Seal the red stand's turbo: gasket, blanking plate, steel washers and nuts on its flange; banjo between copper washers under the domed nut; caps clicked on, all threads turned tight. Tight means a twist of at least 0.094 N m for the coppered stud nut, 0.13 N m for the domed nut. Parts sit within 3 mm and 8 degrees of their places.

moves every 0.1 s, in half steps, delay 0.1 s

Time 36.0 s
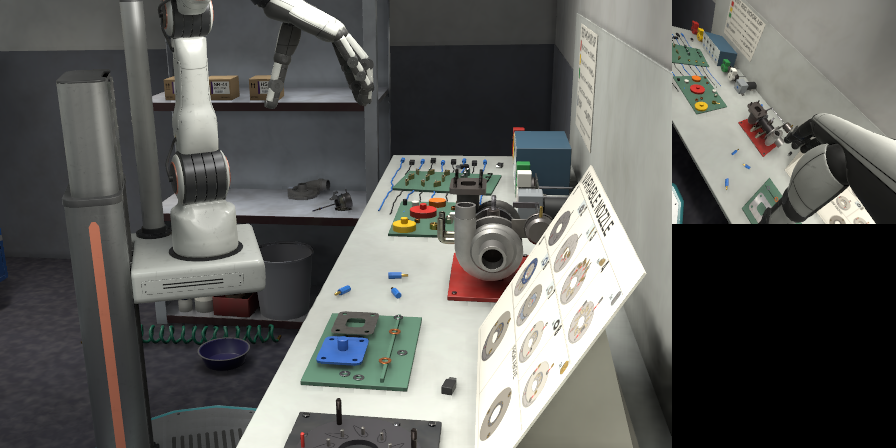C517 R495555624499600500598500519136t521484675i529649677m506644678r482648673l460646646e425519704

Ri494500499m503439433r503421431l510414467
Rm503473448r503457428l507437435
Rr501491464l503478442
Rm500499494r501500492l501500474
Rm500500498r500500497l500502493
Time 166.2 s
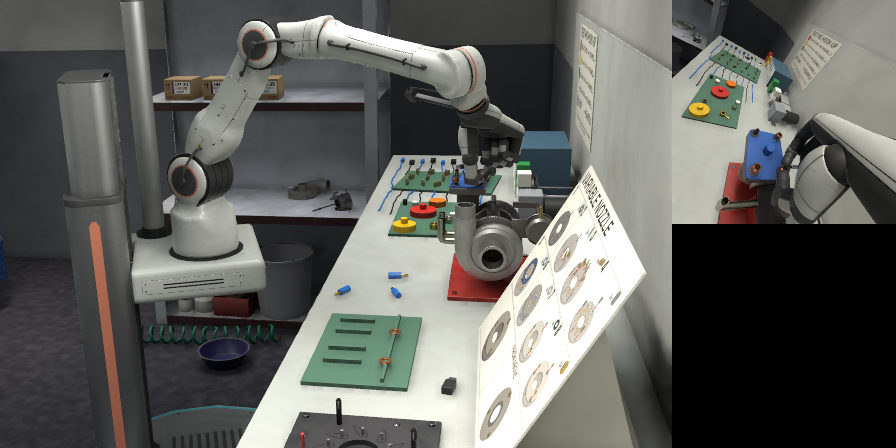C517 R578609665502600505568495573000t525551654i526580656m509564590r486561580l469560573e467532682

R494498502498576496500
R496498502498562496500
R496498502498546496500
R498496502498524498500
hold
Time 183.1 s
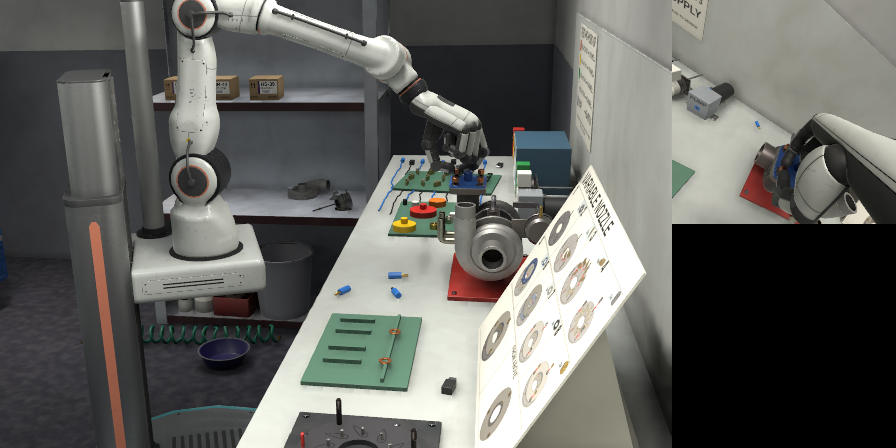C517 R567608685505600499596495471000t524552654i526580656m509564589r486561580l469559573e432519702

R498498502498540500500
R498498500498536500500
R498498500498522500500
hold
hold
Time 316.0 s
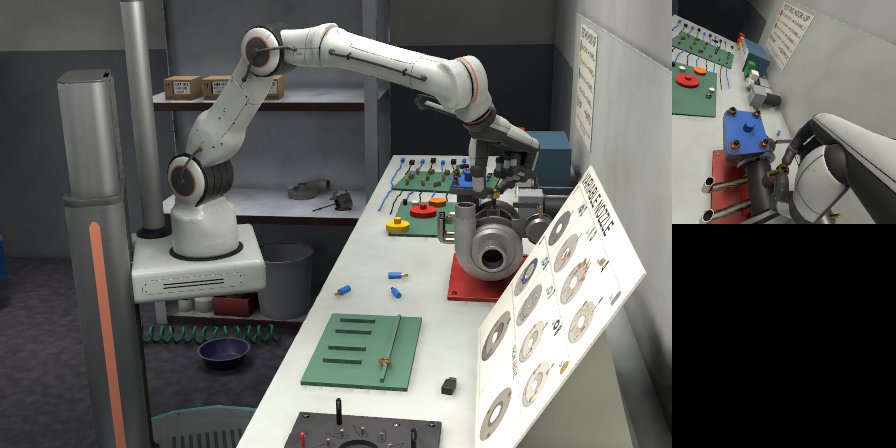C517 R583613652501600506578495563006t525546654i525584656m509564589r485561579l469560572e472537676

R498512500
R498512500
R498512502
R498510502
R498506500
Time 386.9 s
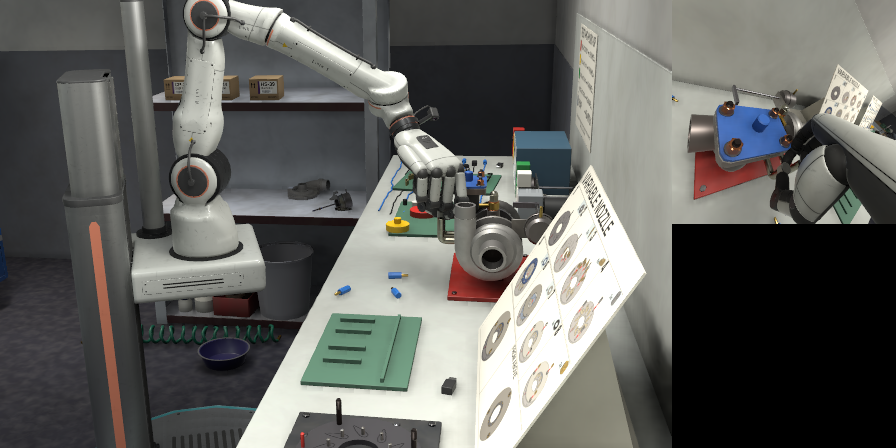C517 R556626661503600495557494418004t524548654i526583656m509564589r486560580l469559572e438520702

Rt501505498i501495498
Rt500502499i500498499
Rt500499500i500501500
Rt500499500i500501500
Rt500498500i500502500
Rt500498500
Rt500498500i500501500
Rt500499500
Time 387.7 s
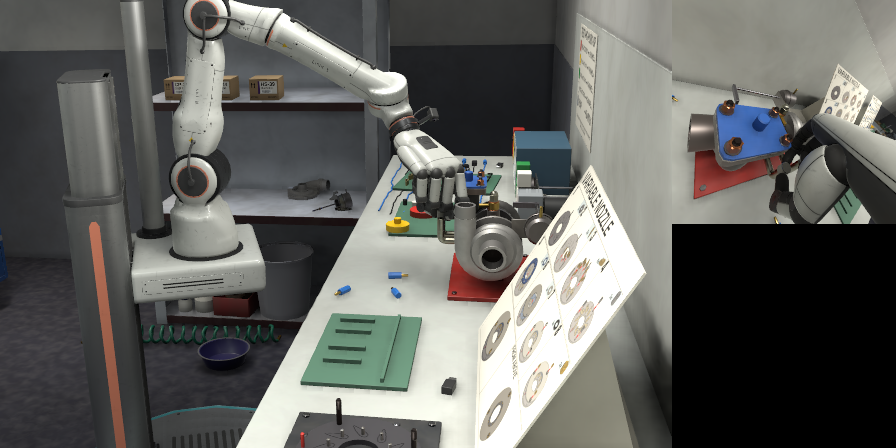C517 R556627661503600495557494418008t524545654i525586656m509564589r486560580l469559572e438520702

R500498500t500501500i500501500m500500501r500500501l500500501
R500492500i499502500m500499507r500497504l500499502
R500486500t500501501m500499508r501498509l500497507
R500480500t500500501i500501500m500500508r501499506l500498504
R500478500m499500508r500499504l501498507
R498482500m499499507r499500503l501499506
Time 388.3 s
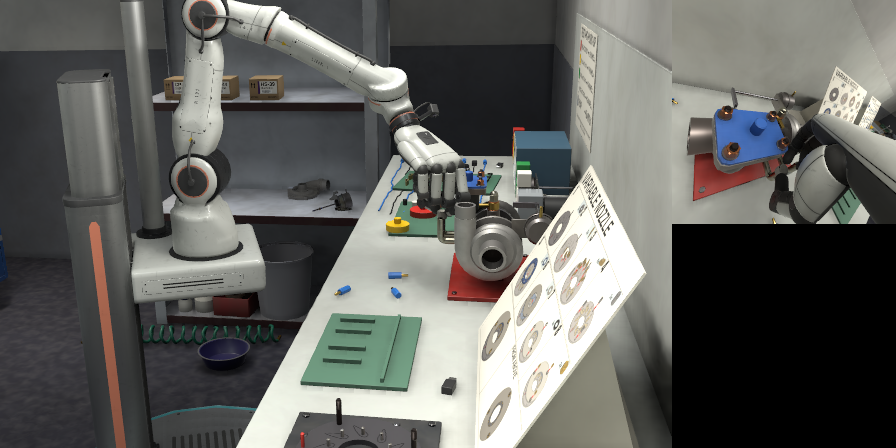C517 R556624661503600495557494418009t525546655i525588656m509563598r487558587l468557578e438520702

R498488500m500499505r499500503
Rr500500503
Rm500500502r500500503l501500501
Rr500500503l501500501
Rr500500502
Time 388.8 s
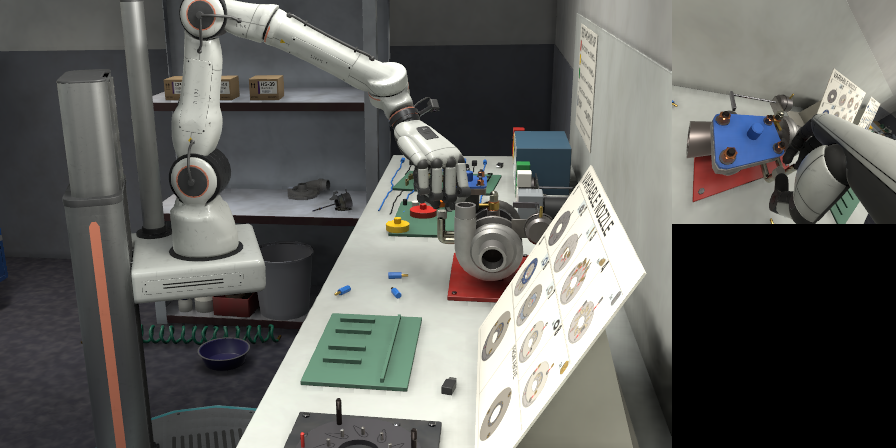C517 R556622661503600495557494418008t524545655i525588657m509562605r486557592l470556584e436519702

Rt500503500i500497500
Rt500505500i500495500
Ri500495500
Rt500503500i501495500
Rt500503500i501495500
R498498500t500503500i501495500
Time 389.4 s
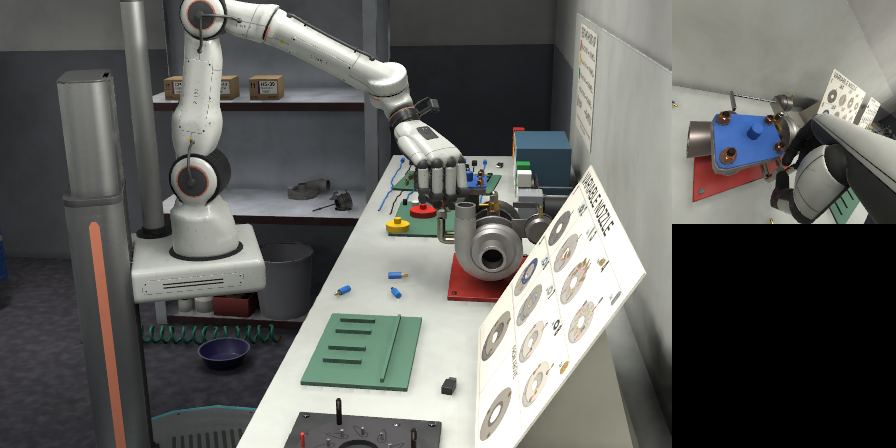C517 R556622661503600495557494418001t525550655i526583657m509562605r486557593l470556585e437519702

Rt500503500i500495500
Rt500504500i500495500
Rt500504500i500495500
Rt500504500
Rt500504499
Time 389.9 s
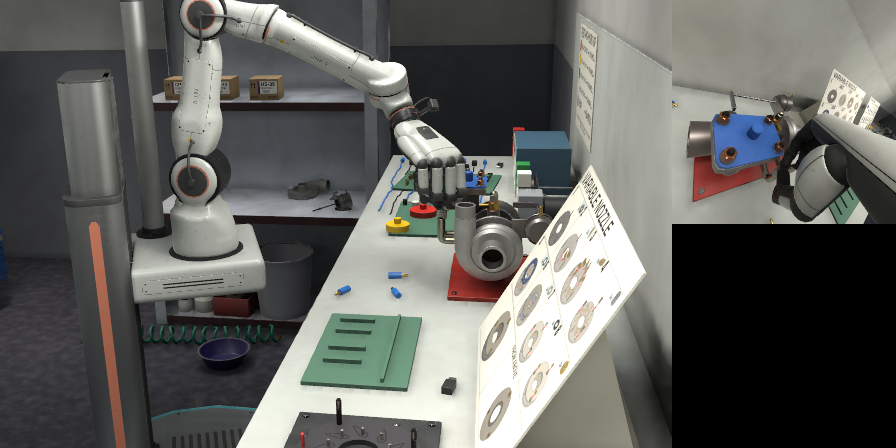C517 R556622661503600495557494418000t525555655i526576657m509562605r486557593l470556585e436519702

Rt500503498i501495497m500500499r500500499l500500499
Rt500504497i501494496m500500495r500500496l501500496
R500502500t500501499i501496498r500500496
R500508500m500500495r500500496l501501496
R498512500m500500496r500501496l500501497
R498514500i500499499r499501497
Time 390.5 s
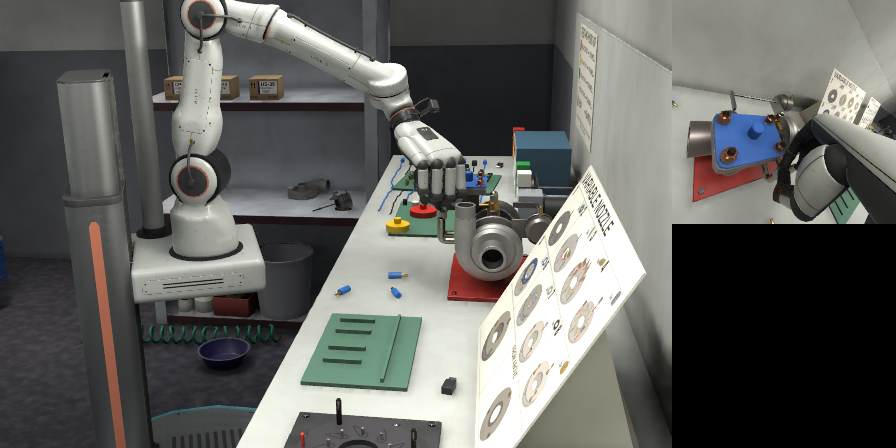C517 R556622661503600495557494418000t524557654i527574656m509562600r486557589l470556580e437520702

R498522498t501507497i501494497
R496526498t502513494i502489494m500501498r500501498l500501498
R498530498t502515494i502487493m500501496r500501497l500501497
R498532500m500500496r500501496l500501497
Rm500500496r500501496l500501497
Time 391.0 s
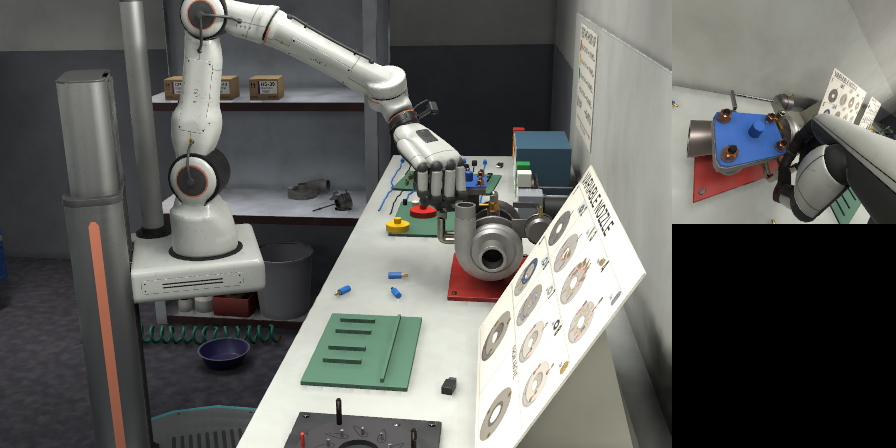C517 R556623661504600495557493418000t524557653i528572654m509563595r486558585l469558577e437519702

R498530498i499489495m500501496l500501497
Rr500502498
Rr499502498
Rt504513496
R496528496500502504500t503507498i501495498m500500503r500499502l501499502
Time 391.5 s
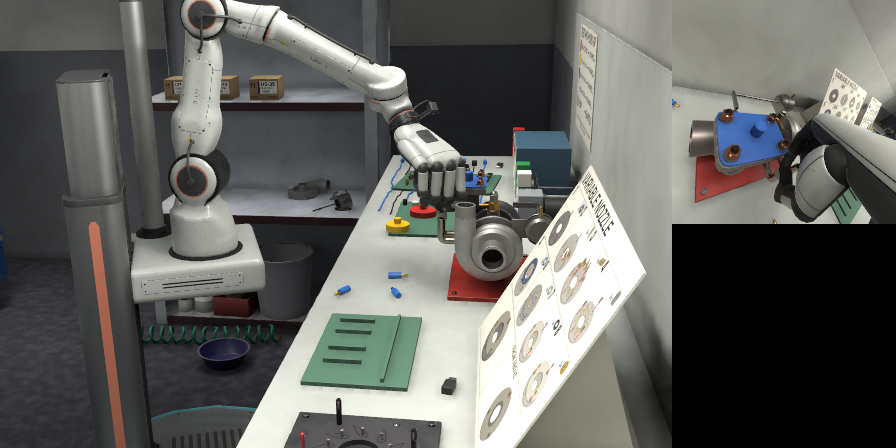C517 R557623662504600495558493419000t523558651i527572654m509564590r486561580l469559573e437520702

Rt502495501i499508501m500500506r501496505l502496505
Rt502487504i498517503m500497511r500497511l501497510
R496526496t501486505i497517504m500499512r500498510
Rt501485507i497516506l500500505
Rt501484507i497512505m499500503r500500503l501500503
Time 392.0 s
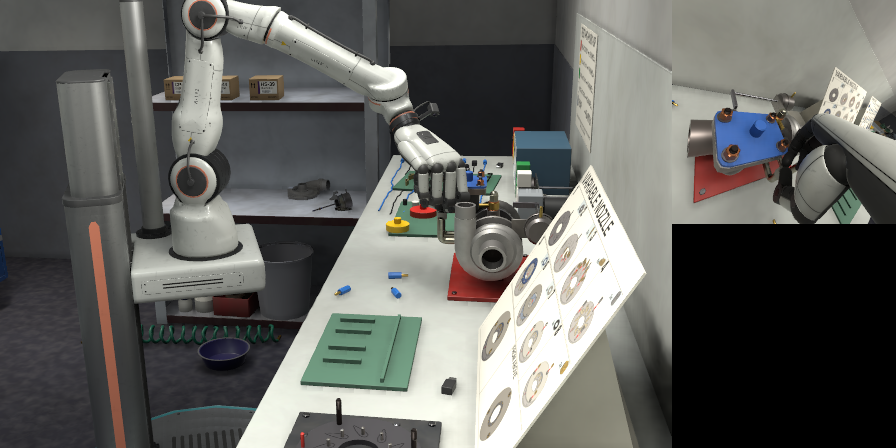C517 R557624661504600495557494418000t524555649i527581653m509561601r486557590l469555582e438520702

Rt501482509i500502501m499500502
Rt501481510
Rt500479511i500497499
Rt501478511i500498499
hold
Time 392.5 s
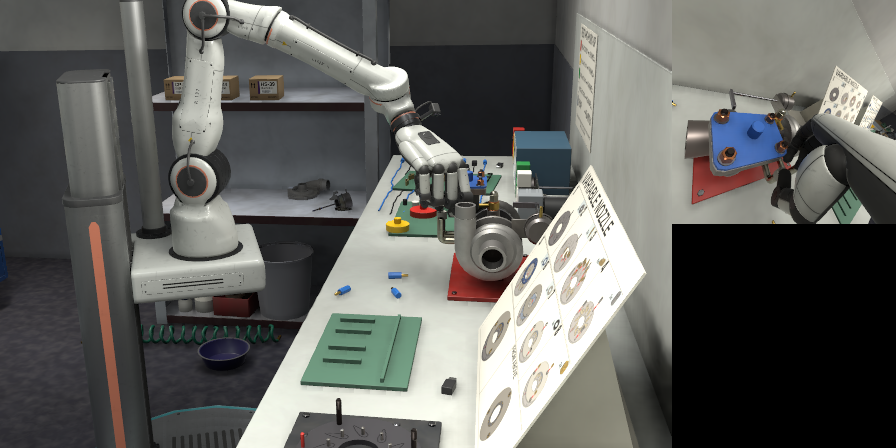C517 R557624660503600496557495418004t525551649i525591657m508562605r486557593l470555585e438520701

Rt501480510
hold
R494524504t501482509
R494514504t501482509
R492500506t501482510
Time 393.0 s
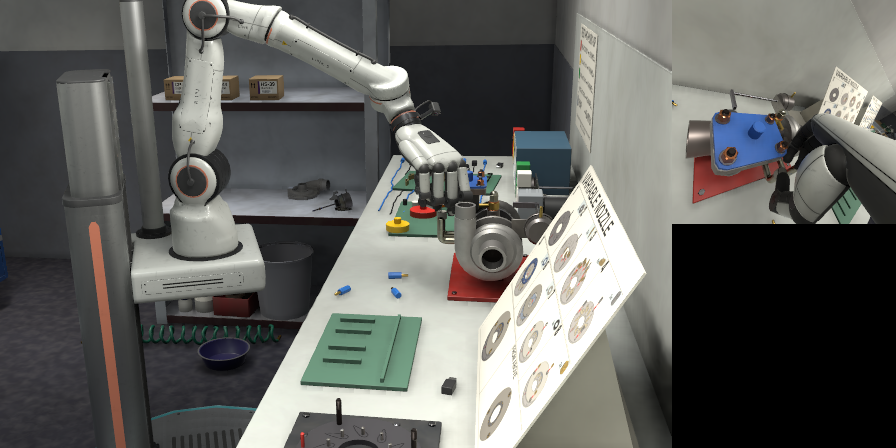C517 R557624661503600495557495418009t524546651i525590657m508562605r486557593l470555585e438520702

R486484508t501482509
R484458510t499504499
R470436528t499513495
R458430554t499513495
R465448586t500507497
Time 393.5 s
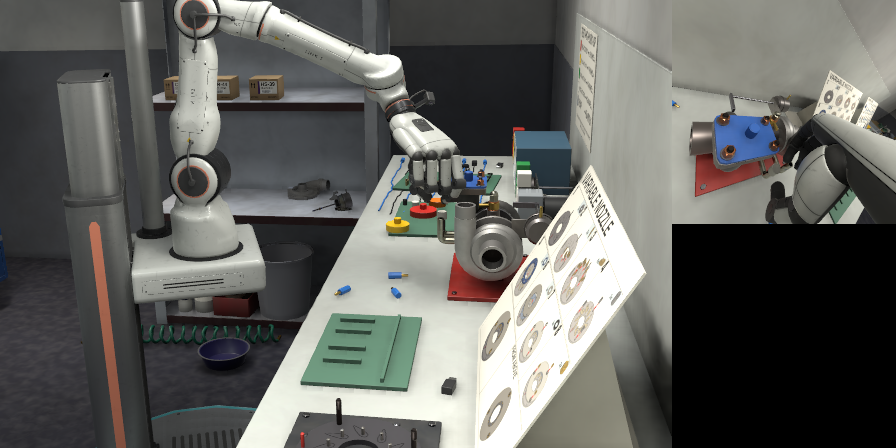C517 R553616664503600495557494418019t525536658i525590657m508562605r486557594l470555585e431519703

R481474612500498502500
R497498624500490504500
R507514624500480504500t500501500
R511528624498466506500
R511536622498454508500
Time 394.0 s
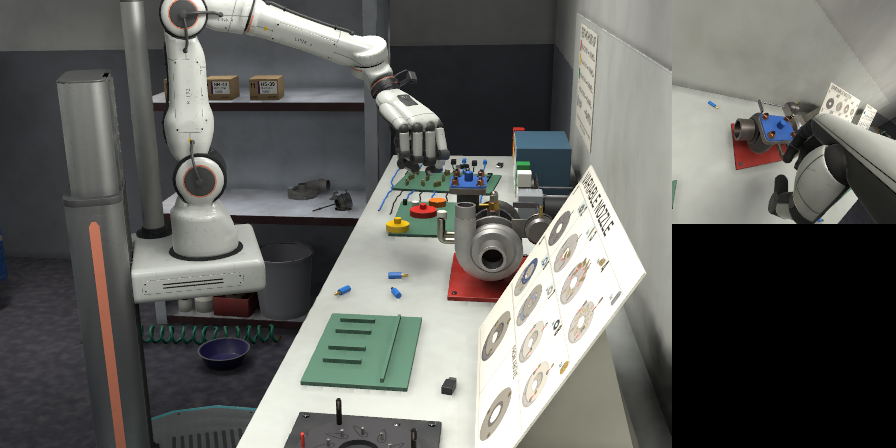C517 R549610692503600493562492422011t524544655i525590657m508562605r486557593l470555585e424519703

R511540620496446508500
R511542618496440506500
R511544614496440504500
R509544608496440504500
R507544606494438504500
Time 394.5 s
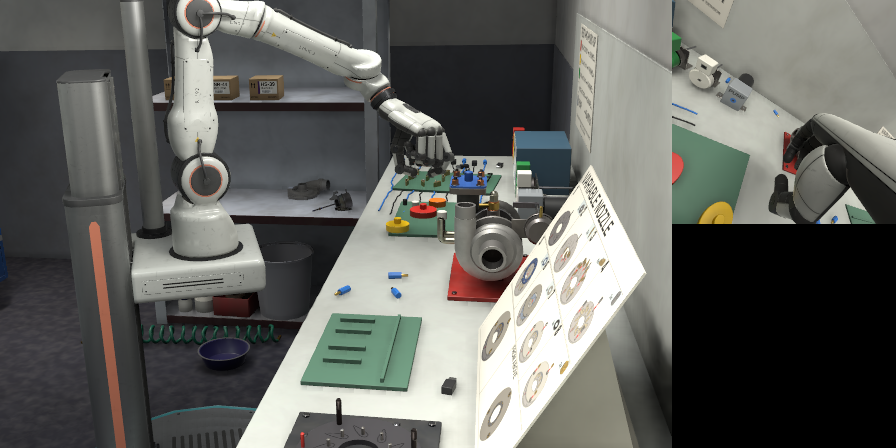C517 R552620724501599486592493461011t525544655i525590657m508562605r486557593l470555585e430519705

R505546604494438502500
R505548604496440500500
R503550604496440498500
R501552608496440496500
R501554610496442496500
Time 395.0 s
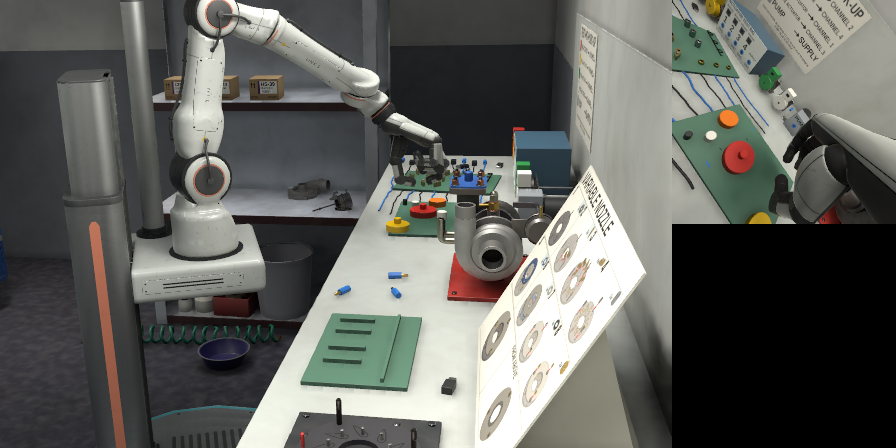C517 R555633752508598480598495517011t525544655i525590657m508562605r486557593l470555585e438520710

R499554606496448496500
R499552600498454498500
R499538576500468498500
R498524548502480498500
R498510526
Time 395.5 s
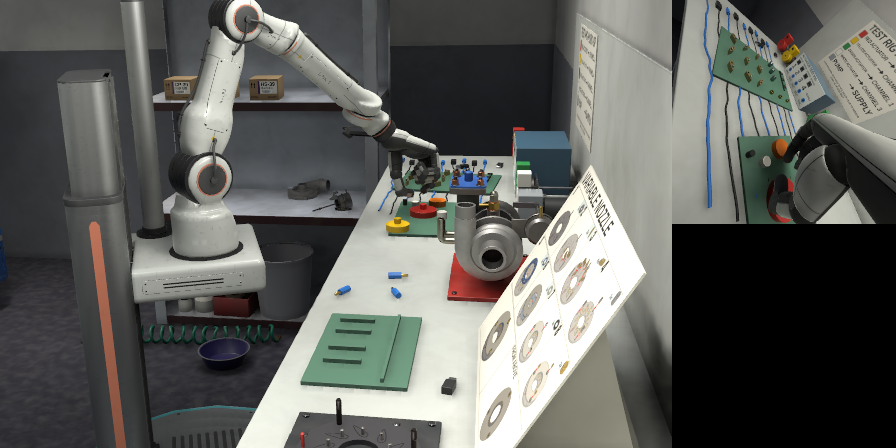C517 R555646778518596480582496557011t525544655i525590657m508562605r486557593l470555585e450524720

R500504508502496498500
hold
hold
R498498498502500500500
hold
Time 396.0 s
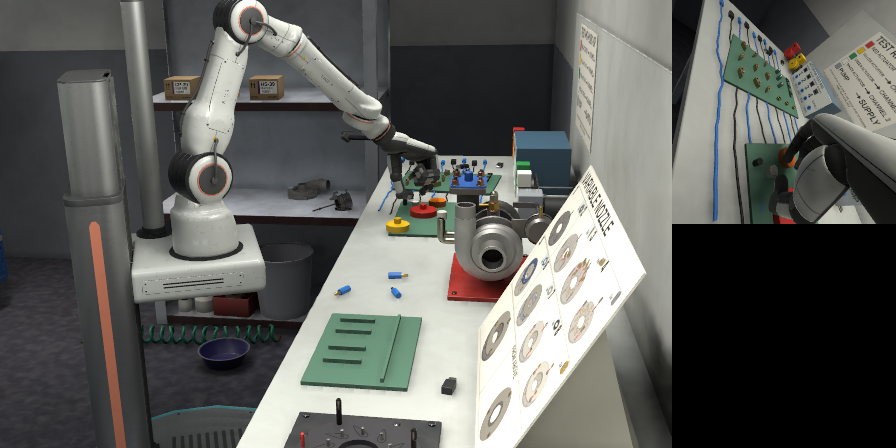C517 R556648782520596482579495561011t525544655i525590657m508562605r486557593l470555585e451525722

hold
R500498498
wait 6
R498498496
hold
hold
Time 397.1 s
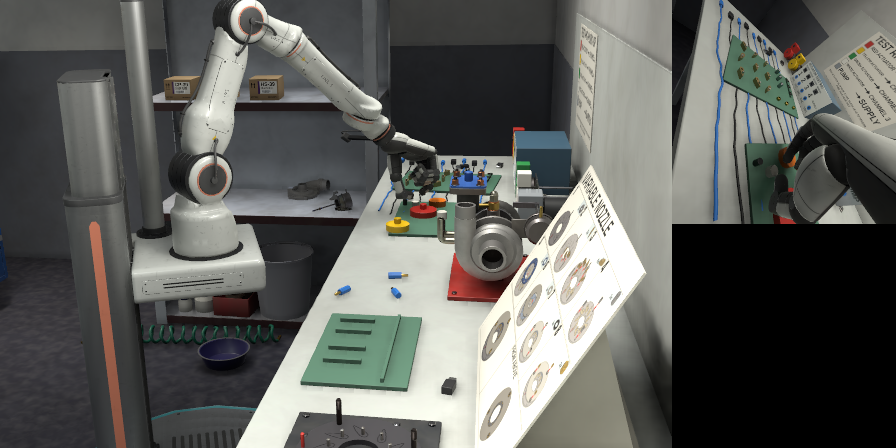C517 R555648782520596482579495561011t525544655i525590657m508562605r486557593l470555585e451525721

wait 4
R496514504
R496528508
R498530504
R500522498
R500510496
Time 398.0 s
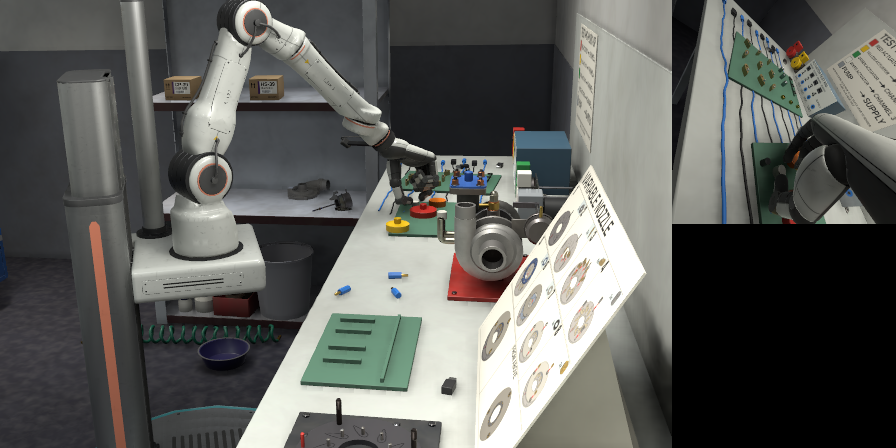C517 R555653783520596482579495561011t525544655i525590657m508562605r486557593l470555585e454526723

R500502498
hold
hold
Rt500504500i500495500
hold
Ri501495500
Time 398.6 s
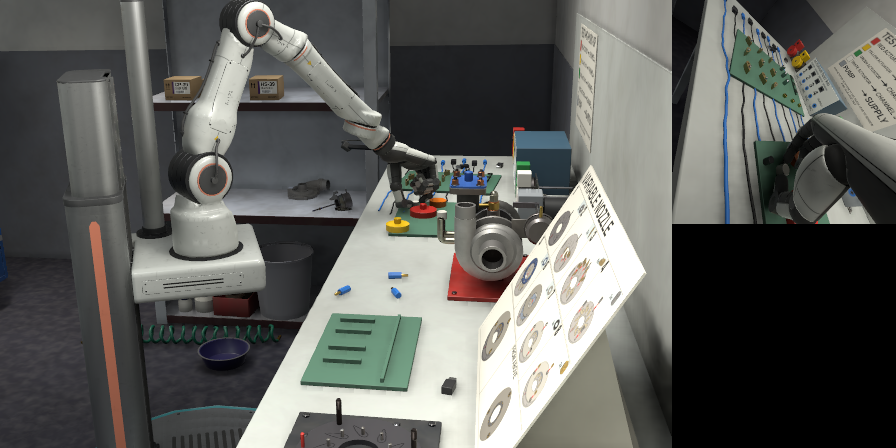C517 R555655783520596482579495561008t525546655i525588657m508562605r486557593l470555585e455526724

Rt500503500i501494500
Rt500499499i500498499
Rt500502498i500497498m500500497r500501498l500500498
Rt501506496i501495496m500500495r500500496l501500496
Ri501494497r500500496
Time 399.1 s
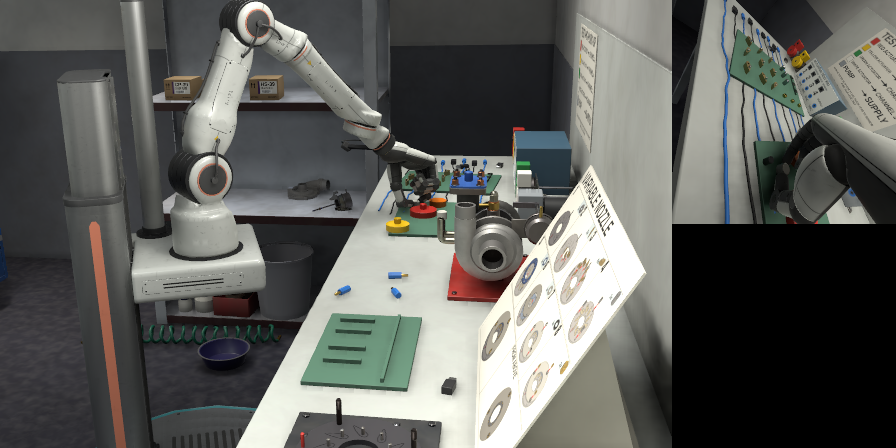C517 R555655783520596482579495561005t525547654i525585656m509562604r486557592l470556584e455526724

R500496498t501507498i501493498m500500495r500500496l501501496
R500492498m500500496r500500496l501501496
R500488498m500500496r500501496
R498484498i501493497m500500496r500501496l500501497
R498482498m500500496r500501496l500501497
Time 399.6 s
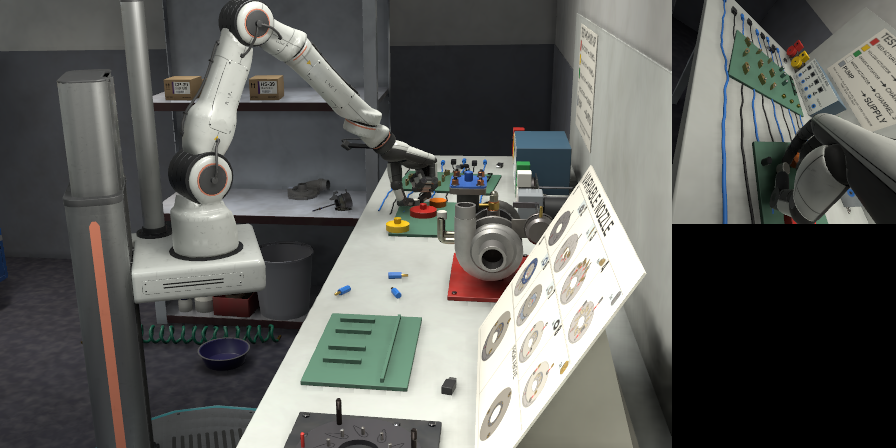C517 R555653783520596482579495561003t525549654i526584657m509562597r486557586l471557578e454526724

R498484498m501500496r499501496l500501497
R498490498m501501496r499501497l500501497
hold
Rm500502498r500502498l500501498
R500498498
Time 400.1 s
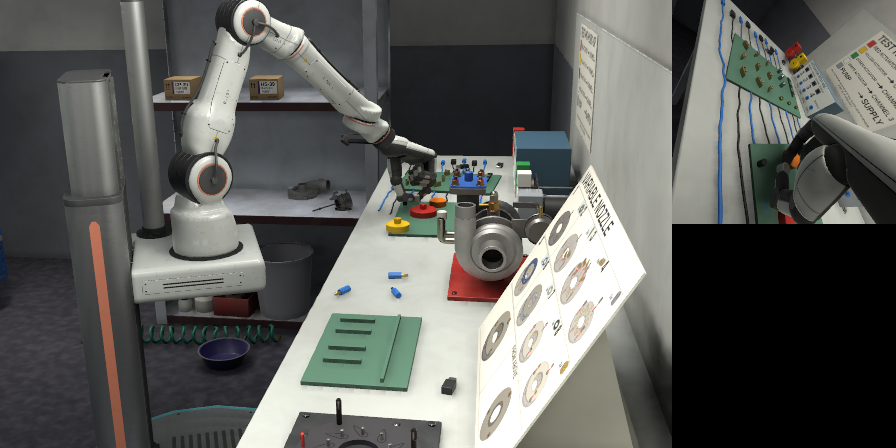C517 R555651783520596482579495561004t525548654i525584657m510563590r486559581l469559573e453525723

hold
hold
R498486474
R496470448500502500500
R493456418502506500500
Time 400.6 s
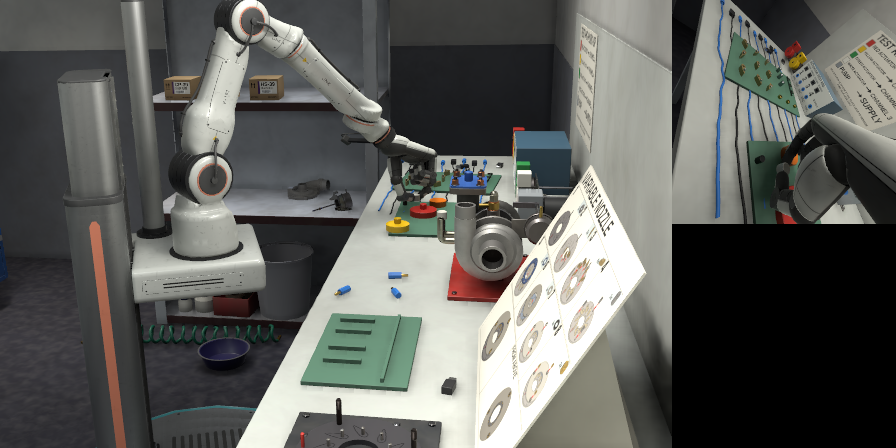C517 R555649779520596482579495561004t525548654i525584657m510564589r486560580l469559572e452525722

R487452398500508502500
R483452382500508502500
R479456378500508500500
R477460374498510500500
R477462376498512502500
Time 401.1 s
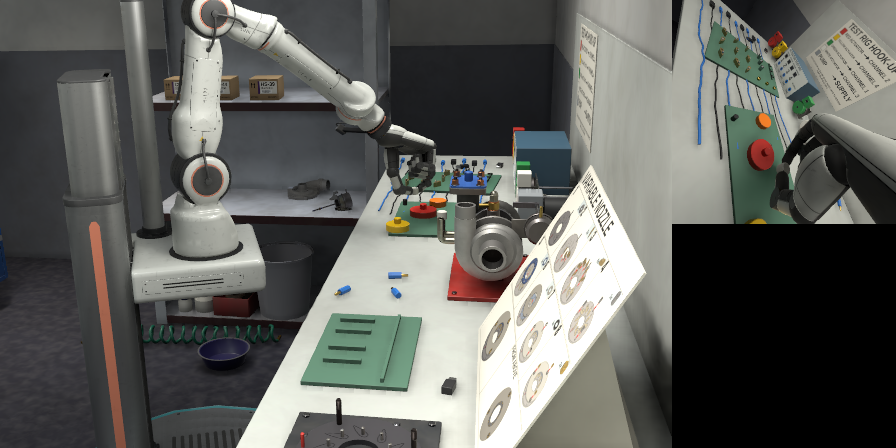C517 R551636747519596482584493554004t525548654i525584657m510564589r486560580l469559572e432519706

R477464376498512502500
R475466372498512502500
R475470372496512502500
R475472370496512502500
R477476368498512502500
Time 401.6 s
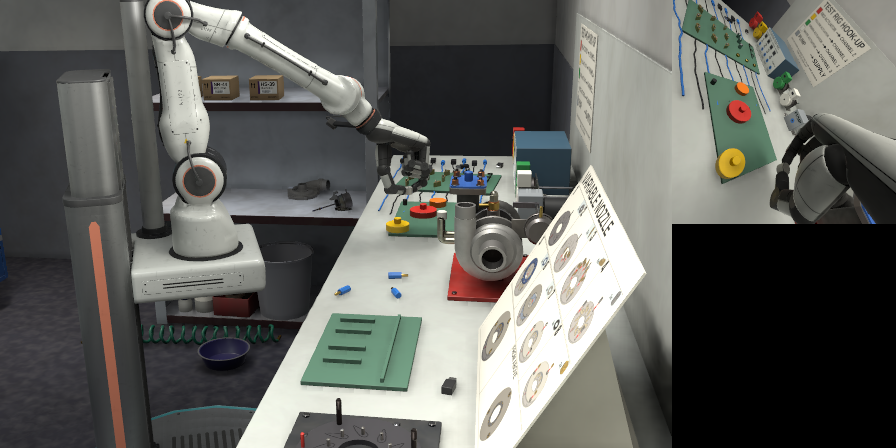C517 R544628718517596480589493546004t525548654i525584657m510564589r486560580l469559572e416519702

R477478368498512502500
R479480366496512502500
R483480368496512502500
R487482368496514502500
R493484368496512502500
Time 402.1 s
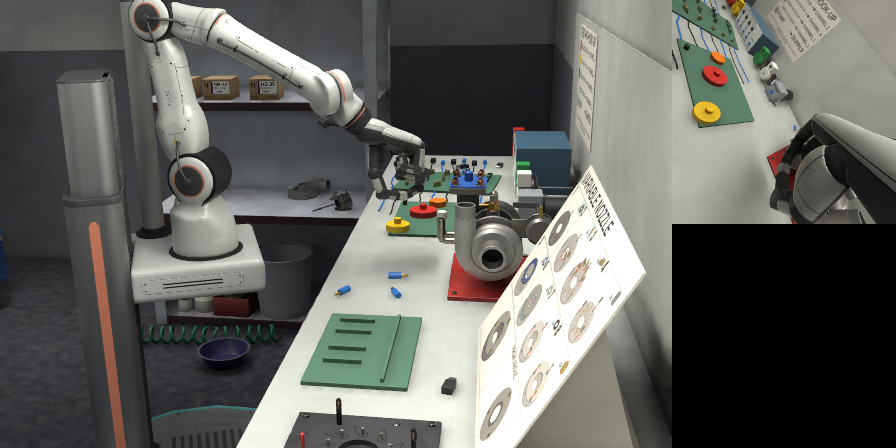C517 R539622683515597479593493536004t525548654i525584657m510564589r486560580l469559572e409521708

R503488368498510504500
R519490372498510504500
R549496394498510502500
R573500425496508500500
R574504463496506500500
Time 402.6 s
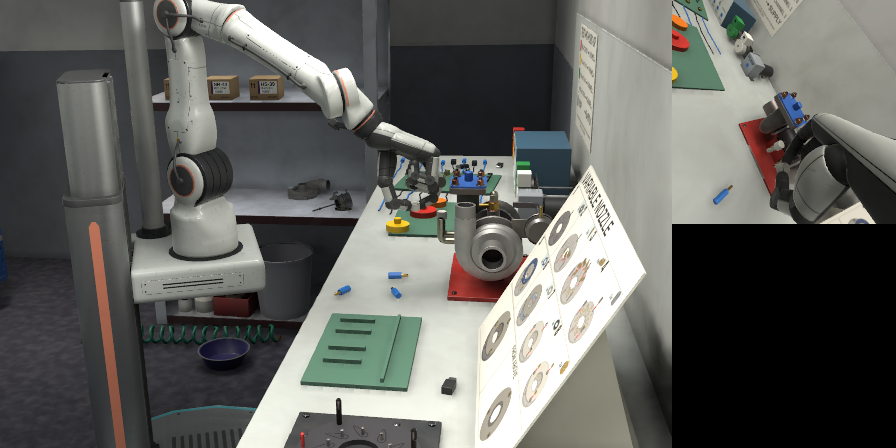C517 R547619651512597478596495527004t525548654i525584657m510564589r486560580l469559572e428519702

R556502496496504500500
R532500508
R514498506
hold
hold
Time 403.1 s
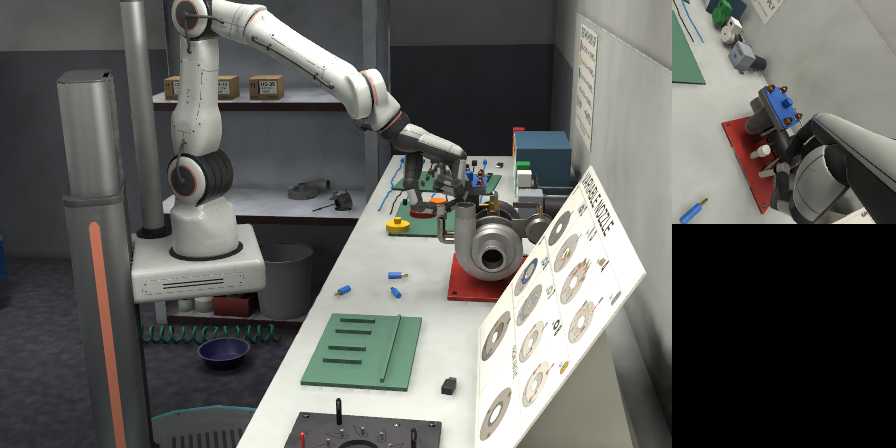C517 R555620650511597476597496526004t525548654i525584657m510564589r486560580l469559572e434519699

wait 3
R498500502
hold
R500500502
hold
hold
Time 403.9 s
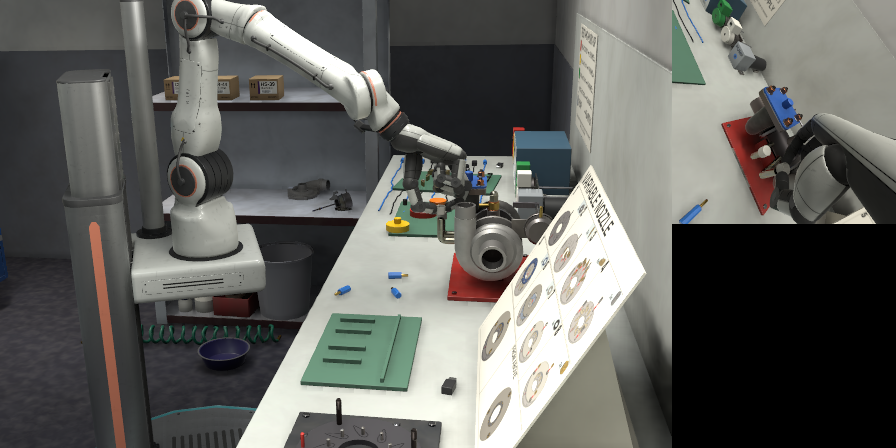C517 R555620650511596476597495526004t525548654i525584657m510564589r486560580l469559572e434519699

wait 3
R498506500
R498512500
R498516500
R500516500
R500518500i501493496r499501499
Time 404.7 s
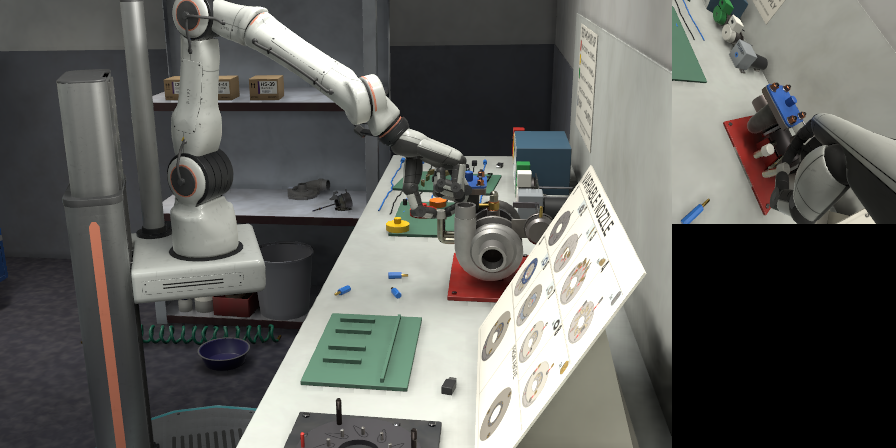C517 R555623650511596476597495526004t525548654i525584657m510564589r486560580l469559572e434519698

R498520500
hold
R498504500
R498502500500502500500
hold
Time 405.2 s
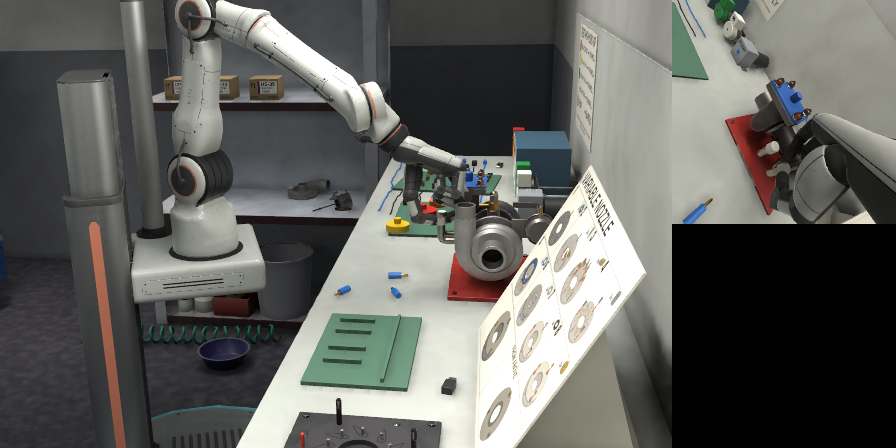C517 R555626650511596476597495525004t525548654i525583656m510564589r485561579l469559572e436520698

hold
Rt500504499i501495498
Rt500501499i500498499
Rt500499500i500501500
Rt500499500i500501500
Rt500498500i500502500
Rt500498500
R500498502
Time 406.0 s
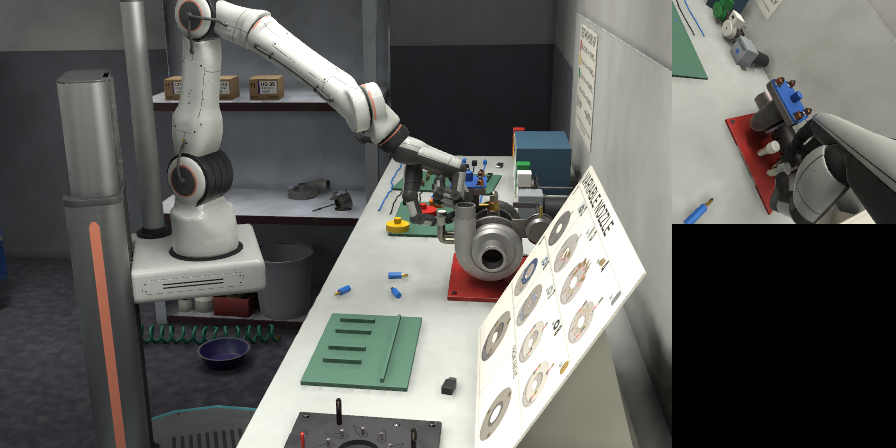C517 R555626650511596476597495525008t525546654i525586656m510564589r485561579l469559572e436520698

hold
R500496500i499501500m500499502r500499501l500499501
R498492500i500501500m500499507r501499505l500498505
R498488502i500501500m499499508r501498505
R498482504t500500501m499500509r501498509l501498508
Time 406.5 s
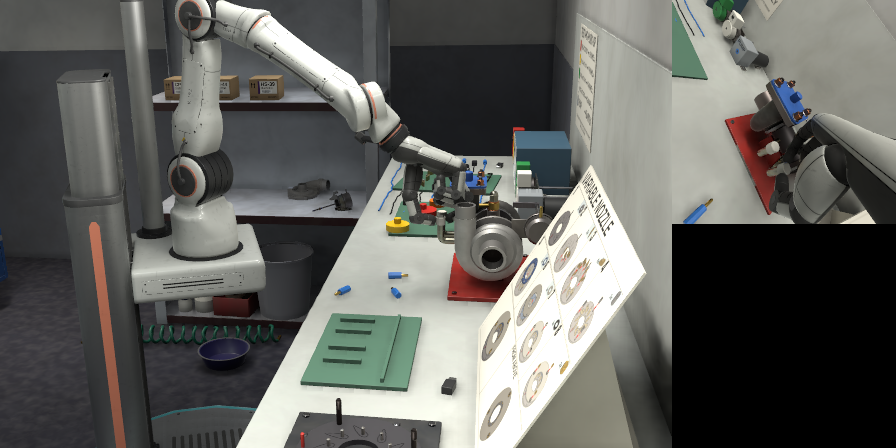C517 R555625650511596476597495525009t525545654i525587656m509563594r486559583l469557575e435519698

R500480504m500500508r499498507l501500505
R500482502m500500503r499500505l500500504
R500488502m500500503r499500503l501500502
Rm500500502r500500503l501500502
R498496500l501500502
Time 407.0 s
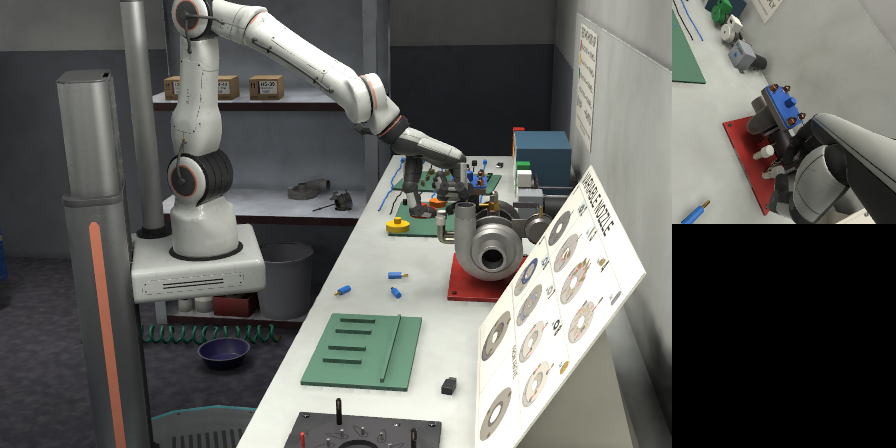C517 R555622651511596476597495525009t525545655i525588656m509562602r486558591l469557582e434519699

Rm500500502r500500502l500499502
hold
Rt500503500i500498501
Rt500505500i500496501l501500500
Ri501495500
